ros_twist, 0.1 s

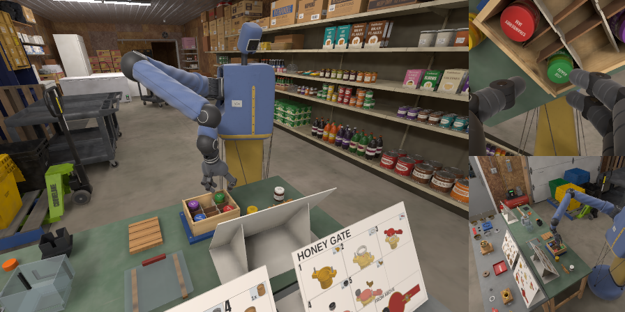R 730 -125 936, -30 13 -95, -25 -97 -5, 52, tips 0 -38 176, 15 36 178, -15 36 178. Base. Camera 1524 -40 1485, -90 -3 -44, -2 100 -2

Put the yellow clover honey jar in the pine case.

twist: {linear: {x: 0.056, y: 0.163, z: -0.011}, angular: {x: -0.31, y: -0.58, z: -0.27}}
gripper: {position: 0.052}
thumb: {thumb_x: 0.000, thumb_y: 0.000, thumb_z: 0.000}
index: {index_x: 0.000, index_y: 0.000, index_z: 0.000}
middle: {middle_x: 0.000, middle_y: 0.000, middle_z: 0.000}
cmd_vel: {linear: {x: 0.000, y: 0.000}, angular: {z: 0.00}}
